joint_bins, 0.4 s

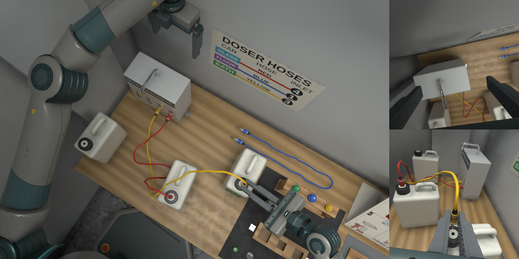R joints 75 65 -75 114 -53 48 -52, 551 -169 1077, 9 86 -51, 99 -11 0, 15. L joints 111 19 -84 44 -85 113 -153, 753 239 1264, 0 0 -100, 0 -100 0, 128. Torso joints 724. Camera 422 -56 2000, 20 13 -97, 57 -82 0

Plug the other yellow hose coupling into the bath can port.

122 126 123 122 131 124 116 1 128 128 128 128 128 128 128 255 128
